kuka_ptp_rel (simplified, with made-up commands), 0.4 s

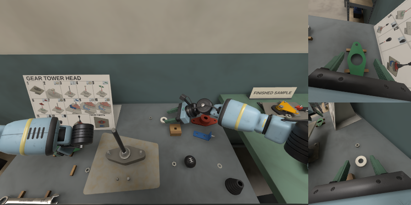R joints 90 36 -90 79 -61 33 -60, 584 -80 812, 20 77 -61, 96 -27 -1, 60. L joints 104 52 -117 114 -137 105 152, 425 417 814, 14 75 -65, 98 -18 1, 88. Torso joints 426. Base. Head 0 46. Camera 184 0 1336, 70 0 -72, 0 -100 0

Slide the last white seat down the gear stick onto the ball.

R: PTP_REL {A1 -0.99, A2 -1.83, A3 -0.06, A4 -2.27, A5 -0.32, A6 -0.30, A7 -0.79}
